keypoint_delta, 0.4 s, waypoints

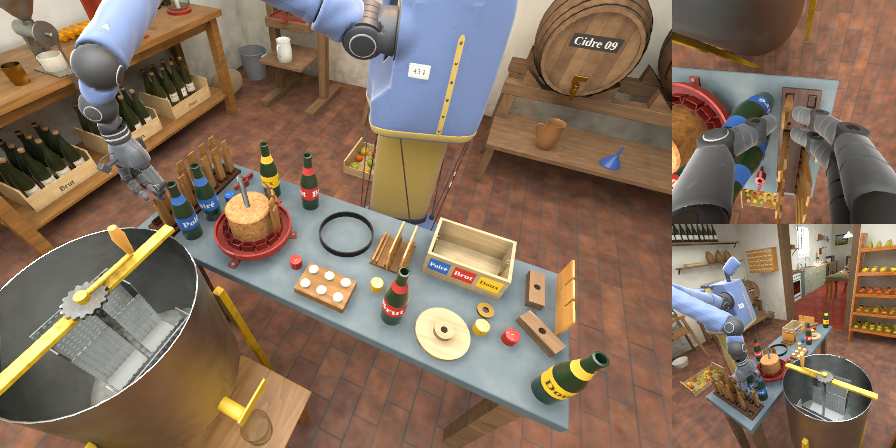R -523 653 693, 7 100 -3, -90 8 42, 18, tips 0 -21 177, 15 20 179, -15 20 178. Base. Camera 824, 1 75 66, 100 -1 0

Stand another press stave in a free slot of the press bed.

R501524500502500498494500502t500499500i500501500m500501500 B500500500
